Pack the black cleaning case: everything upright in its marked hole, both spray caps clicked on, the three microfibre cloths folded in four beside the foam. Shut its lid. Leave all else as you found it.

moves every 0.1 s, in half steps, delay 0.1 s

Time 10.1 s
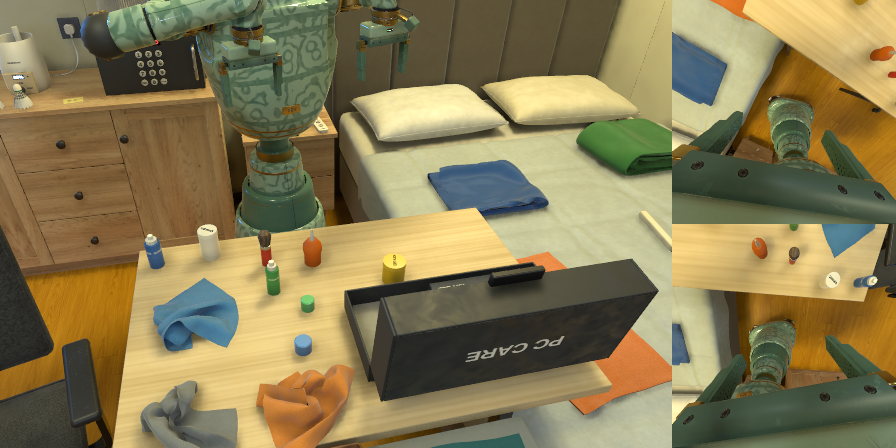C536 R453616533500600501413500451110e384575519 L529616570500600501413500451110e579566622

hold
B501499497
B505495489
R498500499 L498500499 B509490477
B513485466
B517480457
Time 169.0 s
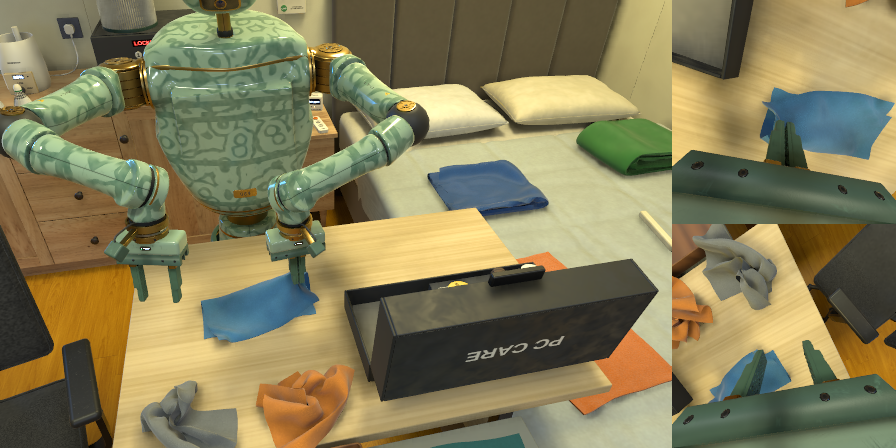C536 R420664421499599483400500506051e357602464 L480684454501600500405501469002e536613496

L504498480
L506496475
L506496473
L508498473499500502500
L506502479
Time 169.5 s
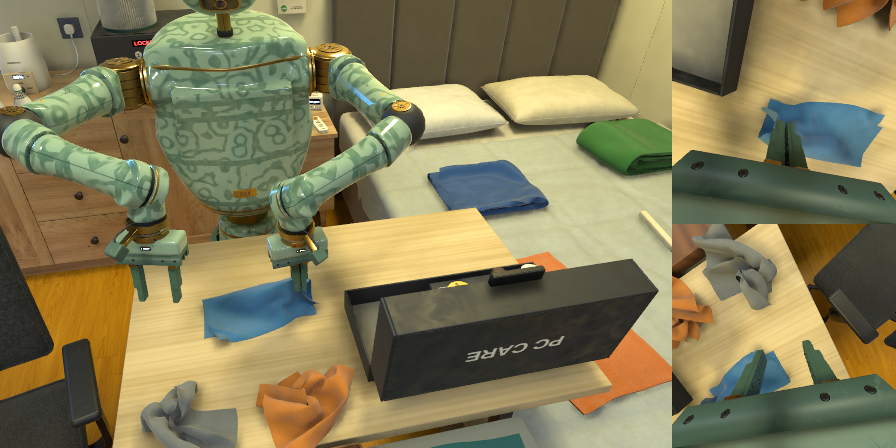C536 R420664421499599483400500506051e357602464 L481683448500600500405500469002e534613495

L505510491
L501518502
L501524511
L500526515
L498526520
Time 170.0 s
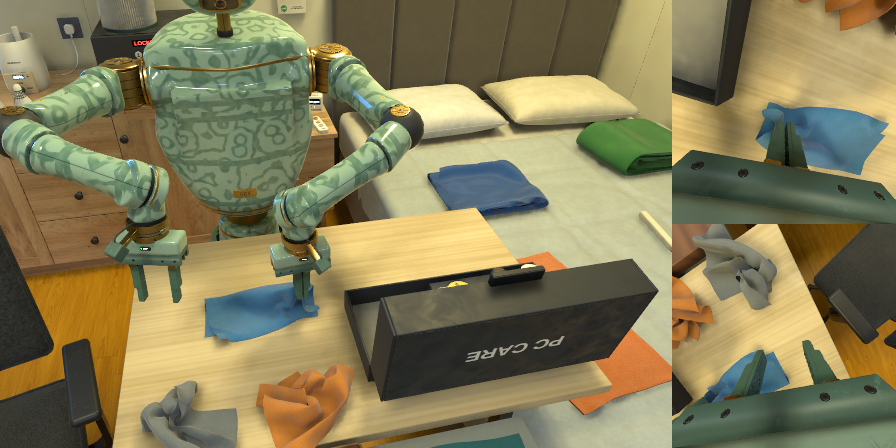C536 R420664421499599483400500506051e357602464 L482688447500600500405500469002e533615495

L497524522
L498522520
L498524520
L497522522
L497520522
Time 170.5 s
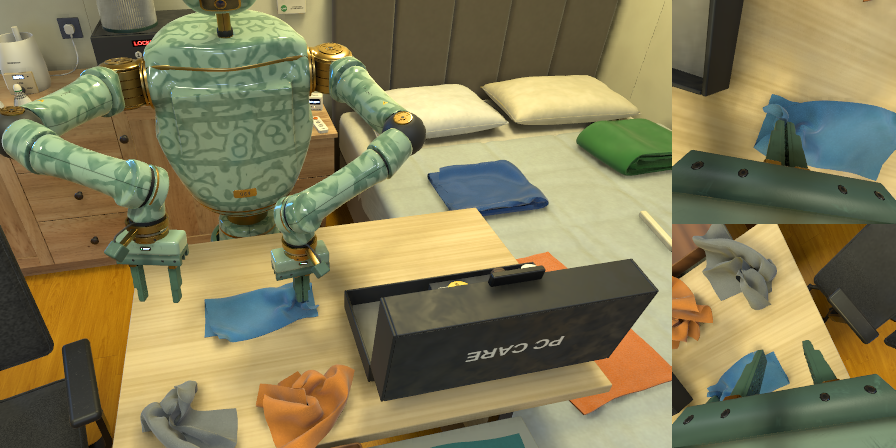C536 R420664421499599483400500506051e357602464 L481695453500600500405500469002e535619496

L497518522
L498516520
L498512514
L500506508
hold
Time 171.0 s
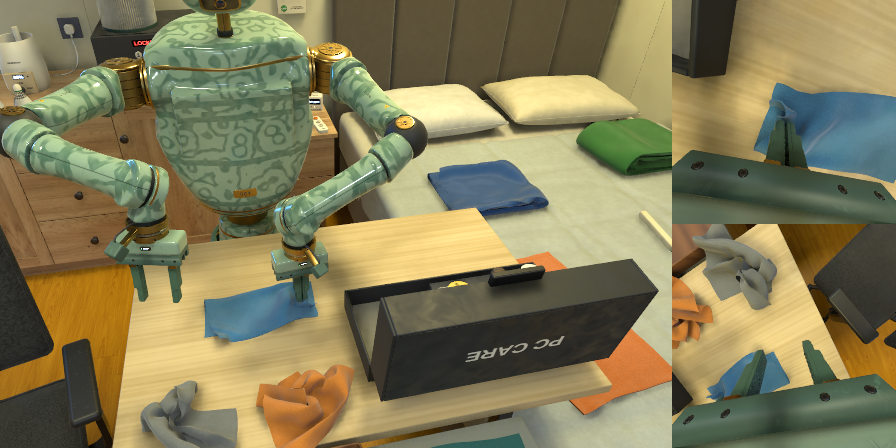C536 R420664421499599483400500506051e357602464 L481699457500600500405500469002e537622498

L499500502
hold
hold
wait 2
L500498500500500500505
hold
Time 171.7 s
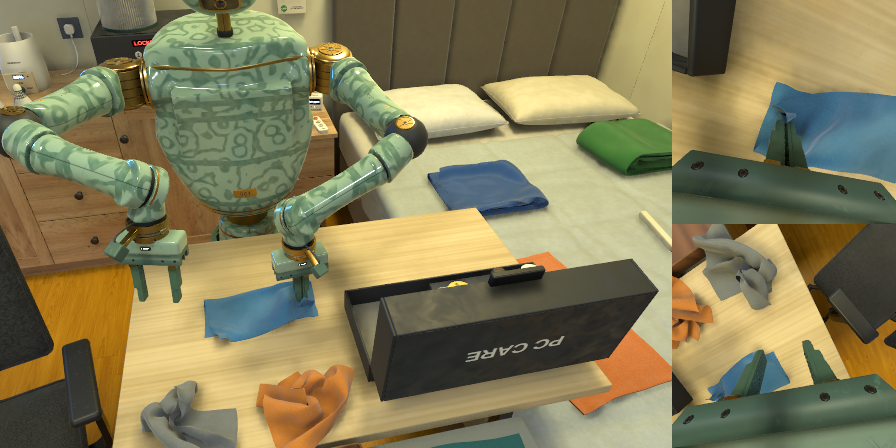C536 R420664421499599483400500506051e357602464 L481699458500600500405500469002e537622498

L502498501500500500509
L504498501
L504498499500500500512
L505498497
L505494497500500500510
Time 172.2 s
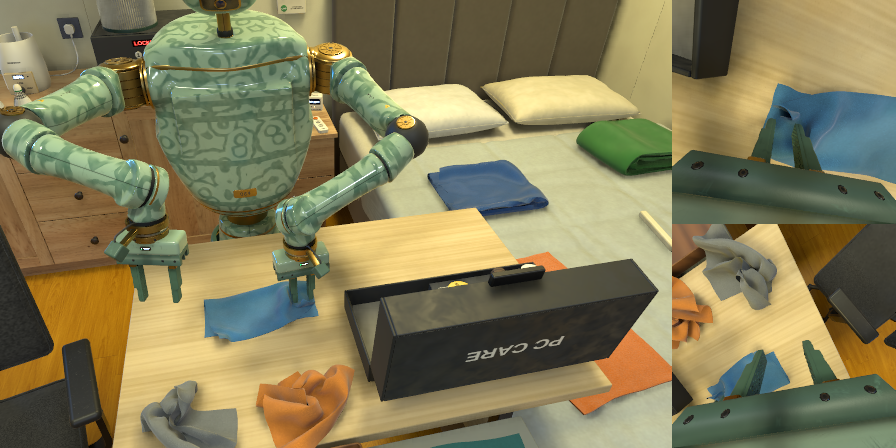C536 R420664421499599483400500506051e357602464 L481699457500600500405500469024e537622498

L505486497
L505476497500500500508
L503464497e506486502
L499460496500500500509
L494462494
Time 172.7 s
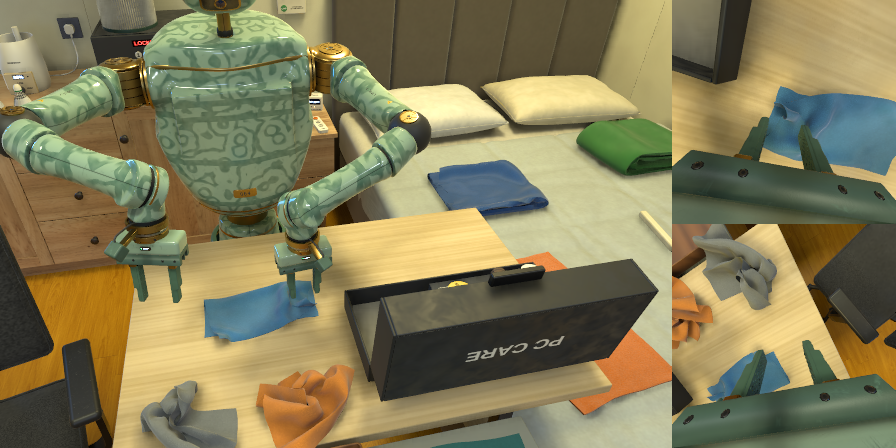C536 R420664421499599483400500506051e357602464 L482692456499600500405500469051e538618498

L480468492500500500513
L462476488
L450484487500500500513
L442486484
L441486486500500500510
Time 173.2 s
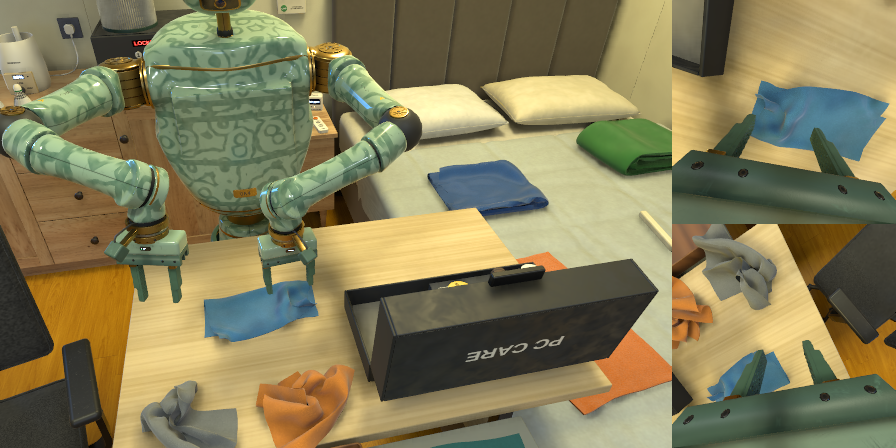C536 R420664421499599483400500506051e357602464 L474687453500600500405500469077e533616495

L447488488
L459492490500500500503
L475494494
L486496498
hold
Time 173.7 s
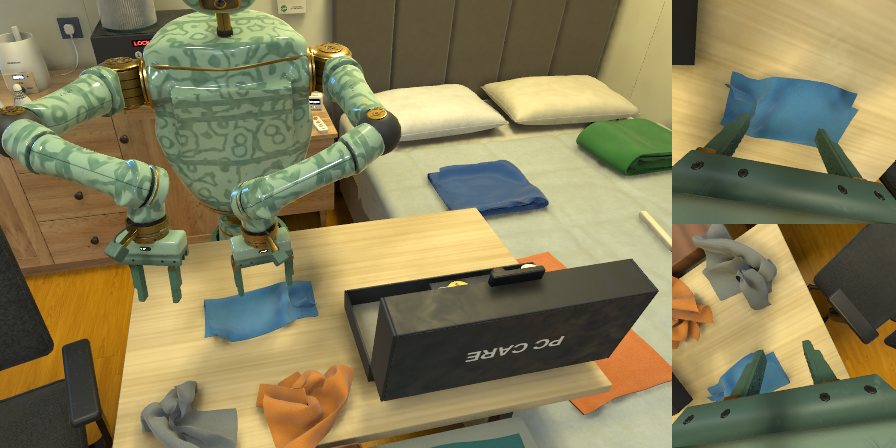C536 R420664421499599483400500506051e357602464 L462684450500600501405500469090e521615490

hold
hold
L499504502
L498510501498502499497
L496520501
L495528503500502500497
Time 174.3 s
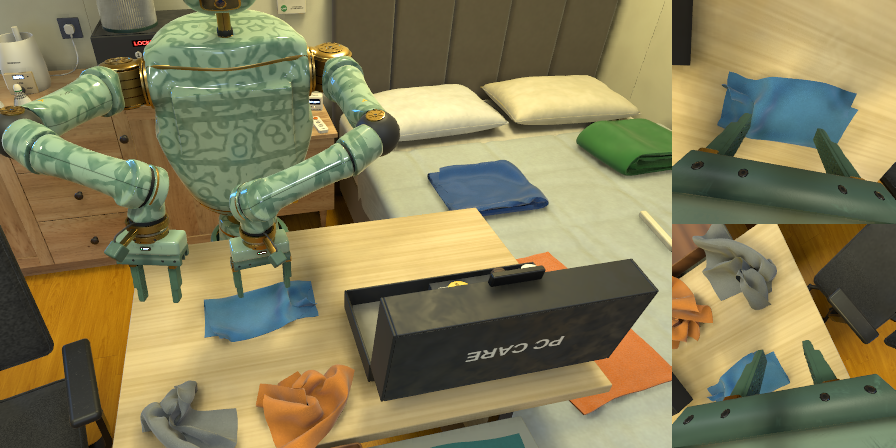C536 R420664421499599483400500506051e357602464 L462686449500600500405500470087e521615490

L493536504
L491540503500504500497
L493538504
L493532502
L496522501500502500500
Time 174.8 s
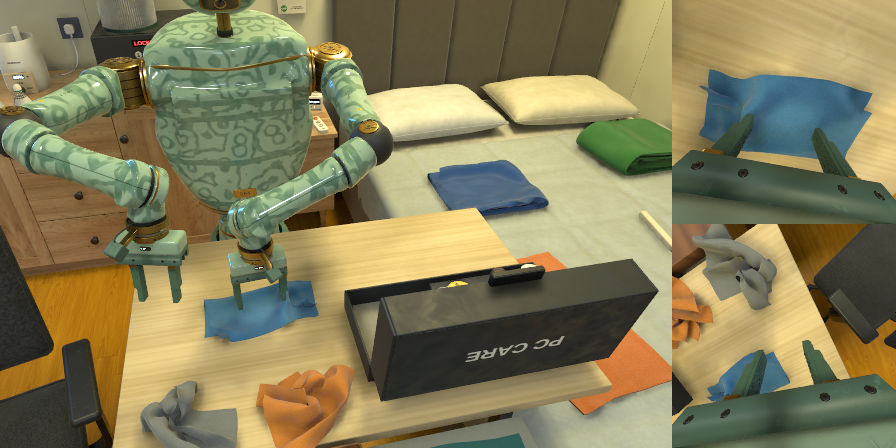C536 R420664421499599483400500506051e357602464 L460696450500600500404500472081e518621490

L498512501
hold
hold
hold
L500502500
L500504500
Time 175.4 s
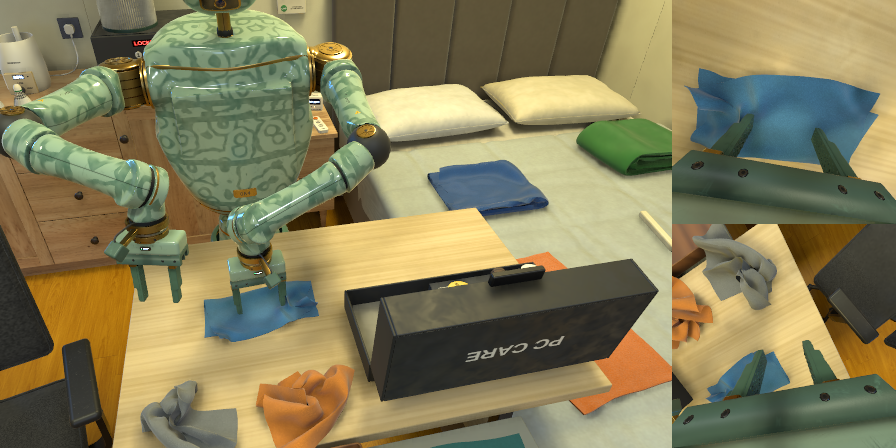C536 R420664421499599483400500506051e357602464 L459699450500600500404500473081e516623490

L499504502
L499504502
L499504502500500500492
hold
hold
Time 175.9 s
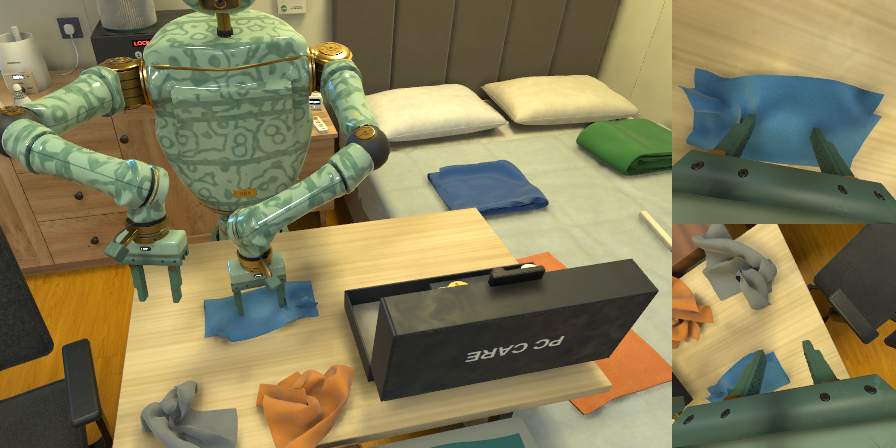C536 R420664421499599483400500506051e357602464 L459700450500600500404500473073e516624490

L500500500
L500500500500500500492
hold
L501502502
L501504502
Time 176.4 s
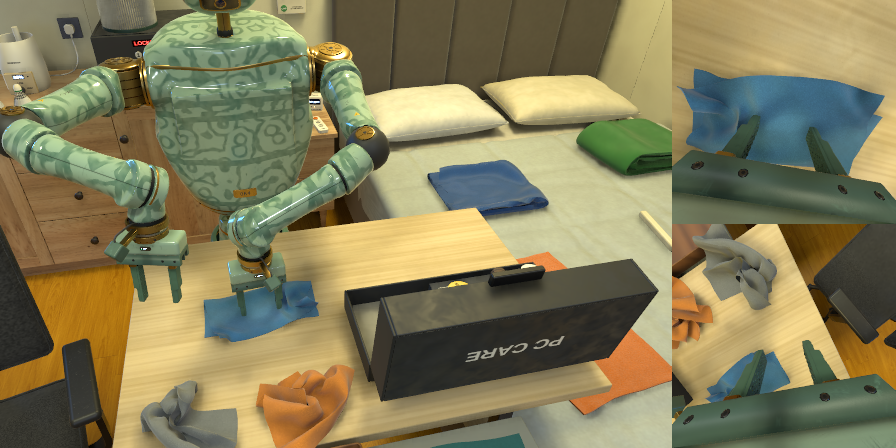C536 R420664421499599483400500506051e357602464 L459700450500600501404500473065e516624490

L499504502498500499490
L500504500500500500490
L500506500
hold
L499504502500500500494
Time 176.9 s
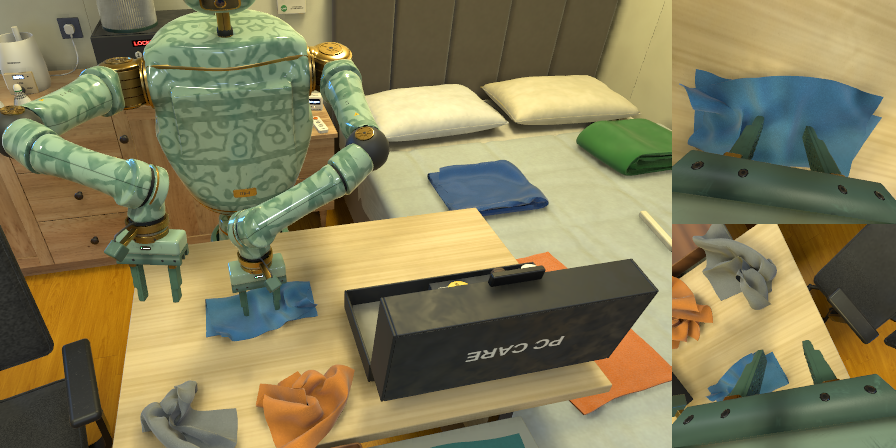C536 R420664421499599483400500506051e357602464 L459701450500600500404500473055e516624490

hold
hold
hold
L499506502499500502492
hold
L499504502500500500500
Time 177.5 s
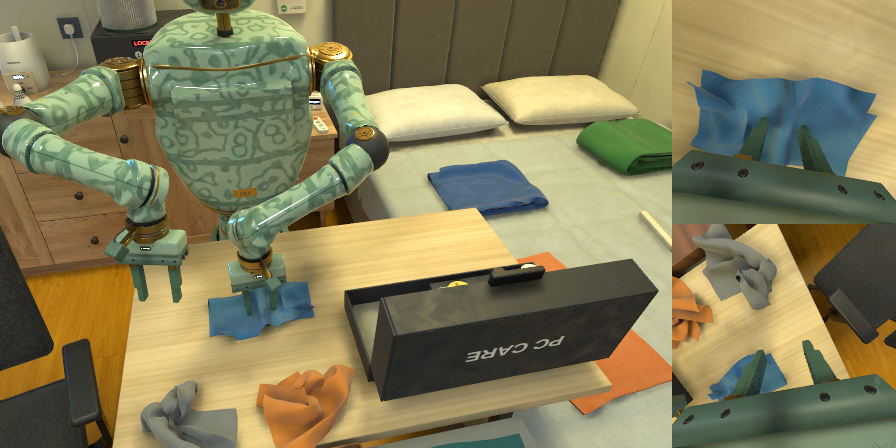C536 R420664421499599483400500506051e357602464 L459701450500600500404500473042e516624490

hold
L500506500500500500492
hold
L501504502
hold
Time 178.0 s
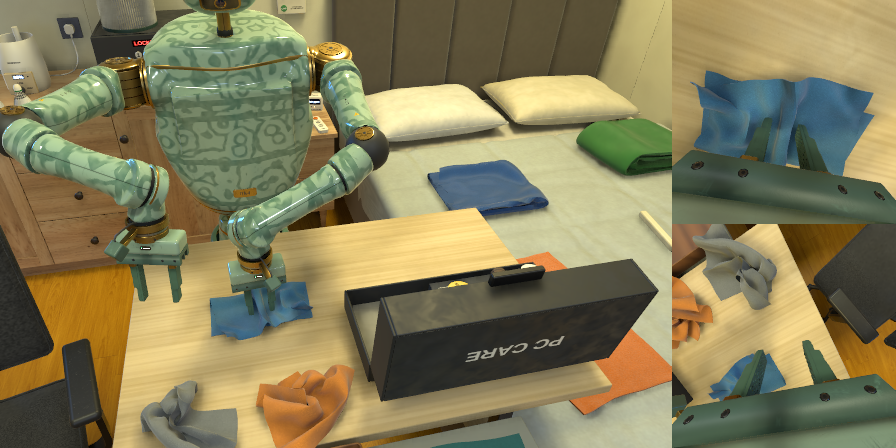C536 R420664421499599483400500506051e357602464 L459701450500600500404500473034e516624490

L500504500500500500492
L499506502
hold
hold
L500504500500500500492
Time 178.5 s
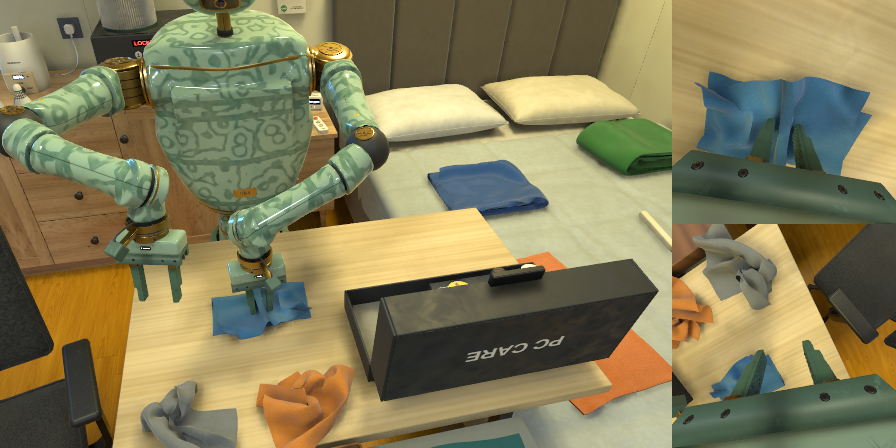C536 R420664421499599483400500506051e357602464 L459701450500600500404500473026e516624490

hold
hold
hold
L501506502500500500492
hold
hold
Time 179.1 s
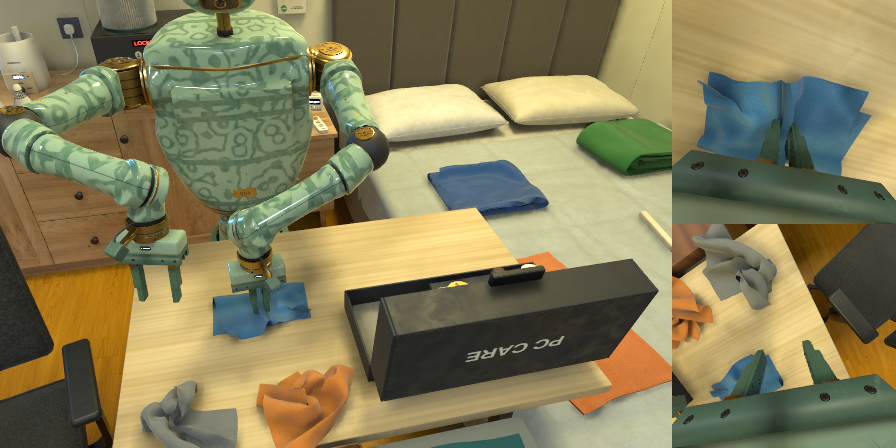C536 R420664421499599483400500506051e357602464 L459701450500600500404500473013e516624490

hold
L501504502500500500494
L501504502500500500494
hold
L502506501
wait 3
L502504501
hold
hold
L502506501
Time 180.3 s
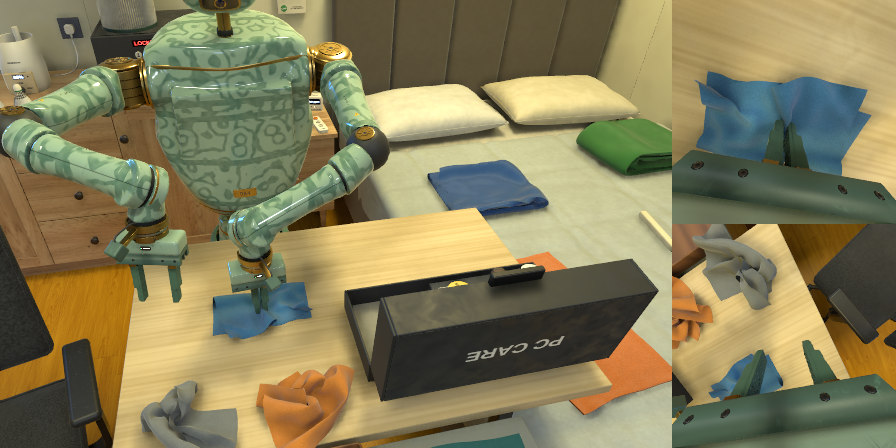C536 R420664421499599483400500506051e357602464 L459701450500600500404500473004e516624490

hold
hold
hold
L502504501
hold
hold
L502506501
hold
hold
hold
L502504501
hold
hold
L502506501
hold
hold
hold
L502504501
hold
hold
L502506501
hold
hold
hold
L502504501
hold
hold
L502506501
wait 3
L502504501
hold
hold
L502506501
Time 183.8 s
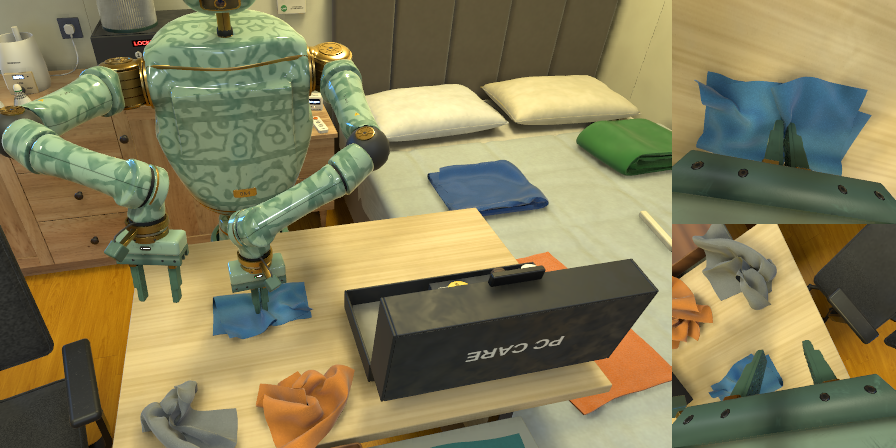C536 R420664421499599483400500506051e357602464 L459701450500600500404500473004e516624490

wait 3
L502504501
hold
hold
L502506501
hold
hold
L502504501
L502502501
L502496501
L501488502
L499474502500500500495
L500462500
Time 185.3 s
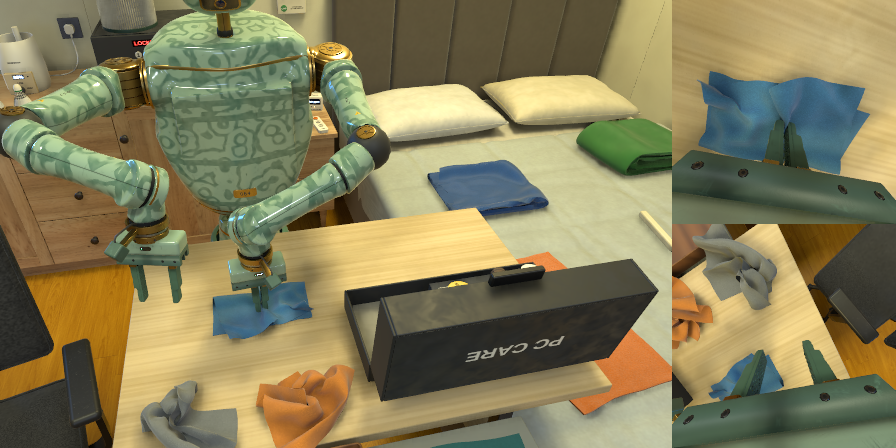C536 R420664421499599483400500506051e357602464 L459698450500600500404500473003e517622490

L502454501
L502448501
R499500502 L499446502
L499446502
L501446502
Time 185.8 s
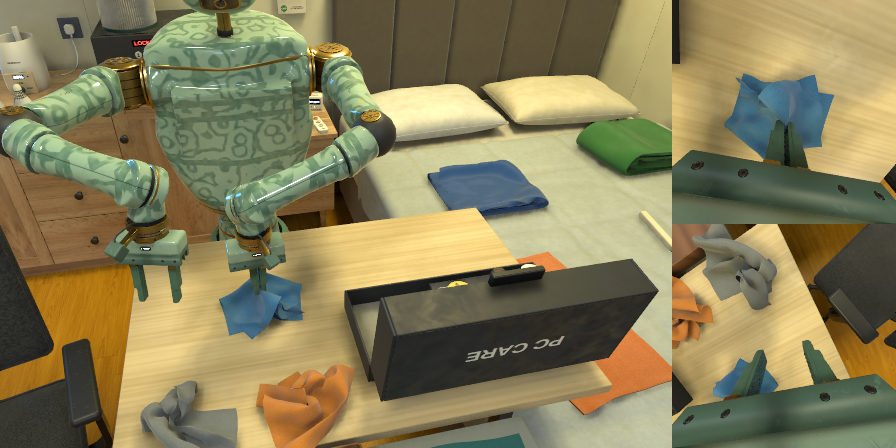C536 R420664421499599483400500506051e357602464 L460686450500600500404500473003e519615489

L504446501
L506450502500496500500
L508452502502492501500
L513458498502486501500
L520464496500478500500
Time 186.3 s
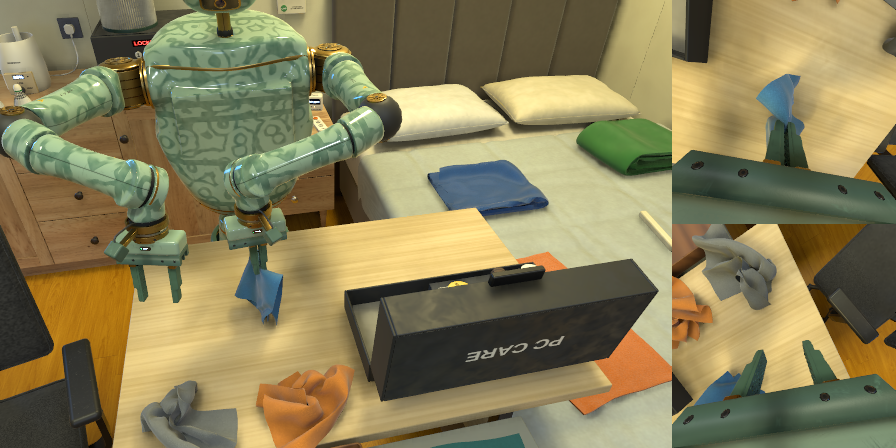C536 R420664421499599483400500506051e356602464 L461672450500600500405500469003e521607489

L526470497500472500500
L528470498500470500500e524492509
L528472496500468500500e522494509
L528474496500468500500e520492508
L531472495500468500500
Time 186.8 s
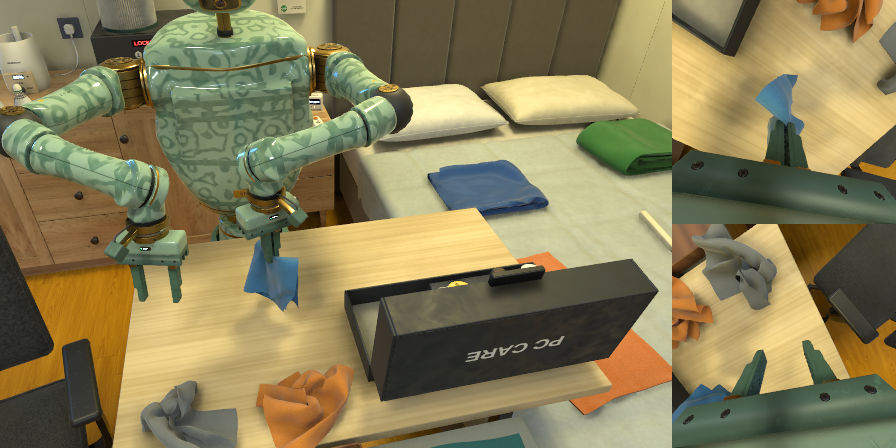C536 R420664421499599483400500506051e356602464 L469664449500600500417500444003e526603492

L528474496500468500500
L521480498500476500500
L513488500501486498500
L504494499
L500498500500498500500
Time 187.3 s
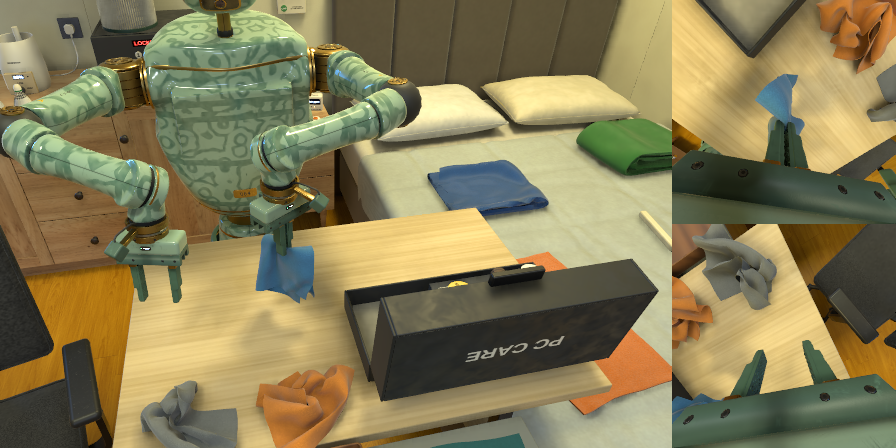C536 R420664421499599483400500506051e356602464 L474659448500600500431500428003e531600494

hold
hold
hold
hold
hold
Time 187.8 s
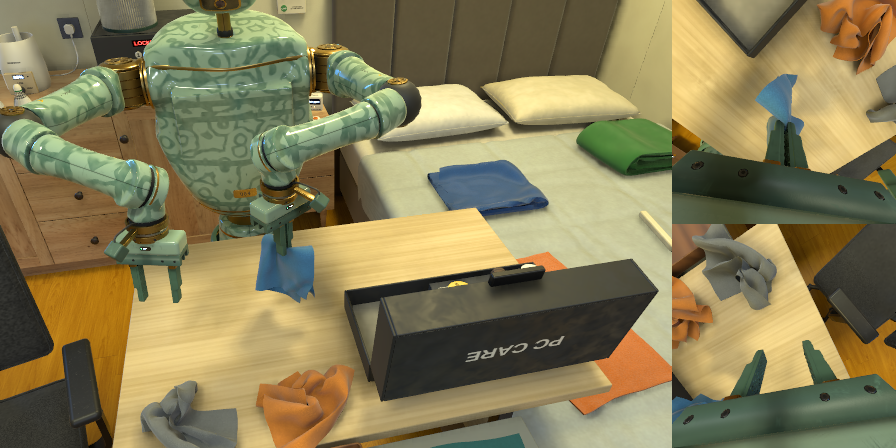C536 R420664421499599483400500506051e357602464 L474659448500600500431500427003e531600494

hold
hold
hold
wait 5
L505500504500496500500
L514500508500492500500
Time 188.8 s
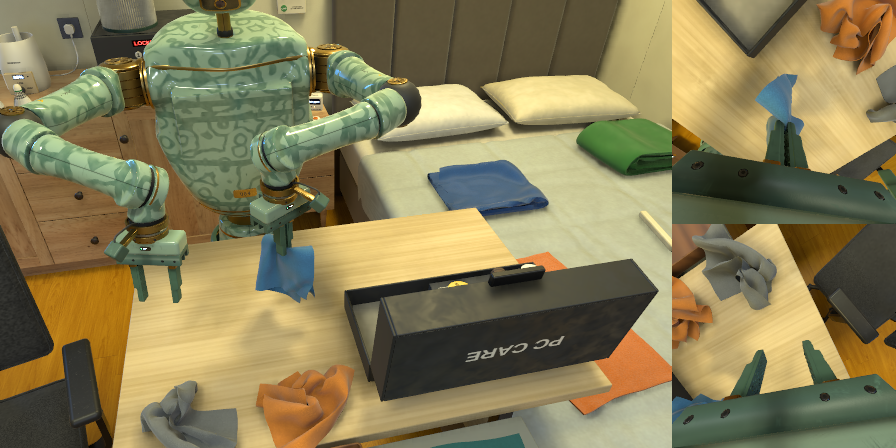C536 R420664421499599483400500506051e357602464 L474659448500600500431500427003e531600494

L524502516500484500500
L533506523500478500500
L542508527500472500500
L549508532500468500500
L551508532500466500500
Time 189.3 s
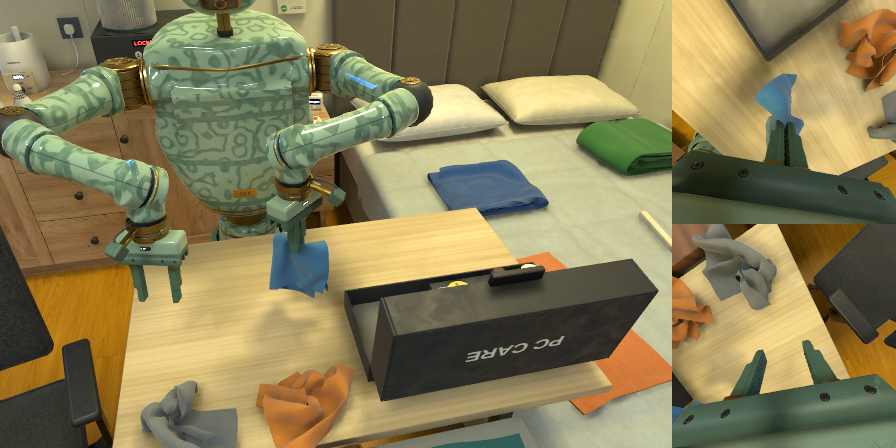C536 R420664421499599483400500506051e356602464 L482660453500600500445500417003e538602498

L551508532502466501500
L551510532502466501500
L551510532501466498500
L551508530501466498500
L550508530500468500500
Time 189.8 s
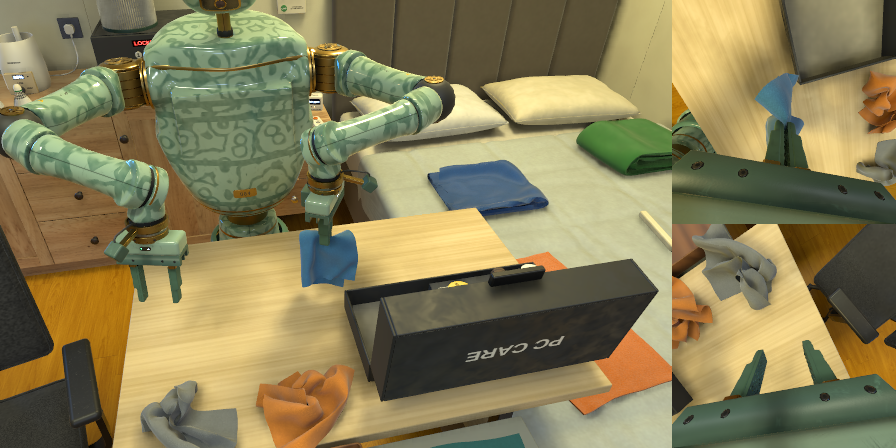C536 R420664421499599483400500506051e356602464 L496663461500600500474500403003e551605508

L550510530500468500500
L553512526500470500500
L555516517500472500500
L555520504500476500500
L555524498500480500500
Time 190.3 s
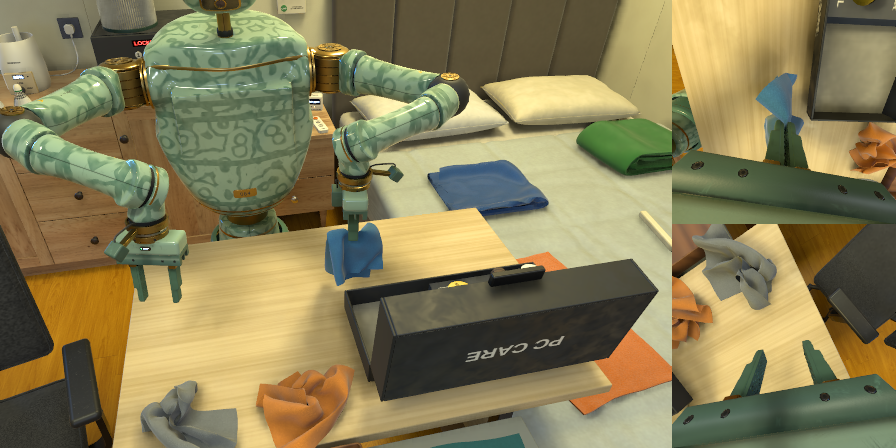C536 R420664421499599483400500506051e356602464 L510666468500600499504499400003e562608520

L557526492501482498500
L548522485501486498500
L536518478498488499500
L524512468
L514508460496498499500
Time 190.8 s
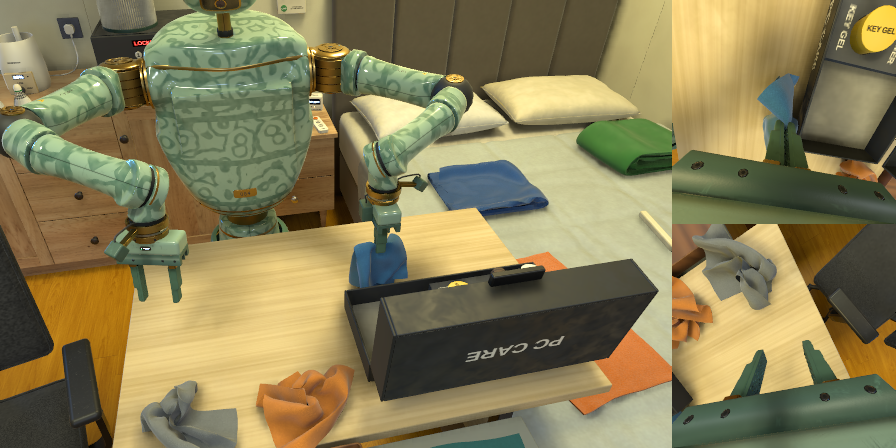C536 R420664421499599483400500506051e356602464 L524673465500600500519500402003e565611525

L508506459494500498500
L506506458
L508506459496500499500
L509508457496500499500
L507510456494500498500
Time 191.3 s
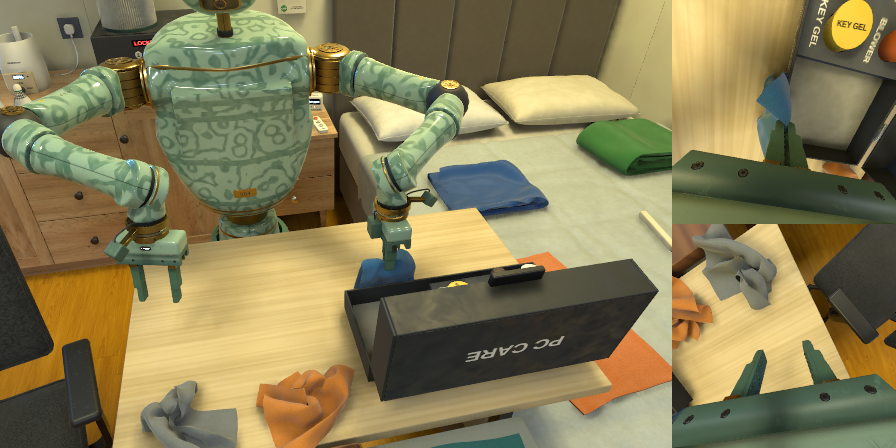C536 R420664421499599483400500506051e357602464 L527675454501600497520497402003e561612519

L506512458494500500500
L508514461494498500500
L508514461494500498500
L508516461494500498500
L508518461494500498500
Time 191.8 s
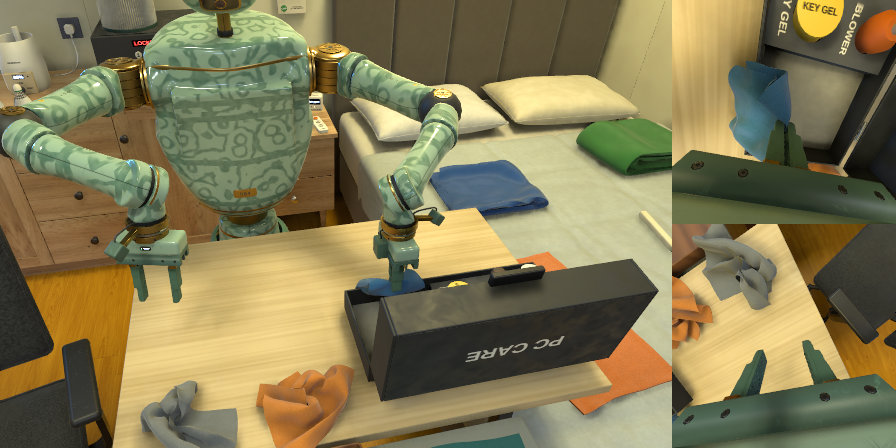C536 R420664421499599483400500506051e357602464 L529679442502600493520493402003e556614513

L507520464494500498500
L506524466
L505528468496500499500
L505530468494500500500
L505530470
